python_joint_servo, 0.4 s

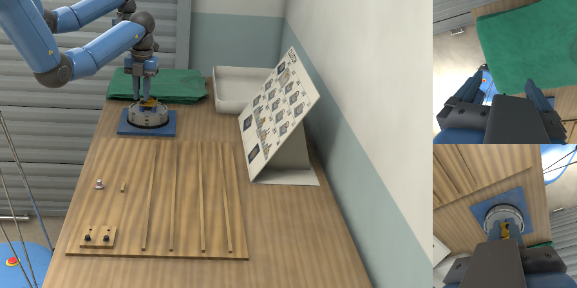R joints -28 21 87 0 -109 149, 504 6 117, 0 0 -100, -85 52 0, 20. L joints 16 24 86 0 -111 30, 554 353 136, 0 0 -100, 72 -70 0, 94. Torso joints 735. Base. Camera 43 -1519 777, 38 80 -46, 91 -40 7
right.servo_j([-0.482, 0.369, 1.527, -0.002, -1.896, 2.604])
right.gripper.move(0.020)
left.servo_j([0.279, 0.422, 1.506, -0.003, -1.930, 0.521])
left.gripper.move(0.094)
torso.move(0.735)
base.move(0.000, 0.000, 0.000)

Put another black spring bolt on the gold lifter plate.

right.servo_j([-0.339, 0.180, 1.790, -0.003, -1.970, 1.850])
left.servo_j([0.280, 0.423, 1.504, -0.003, -1.929, 0.520])
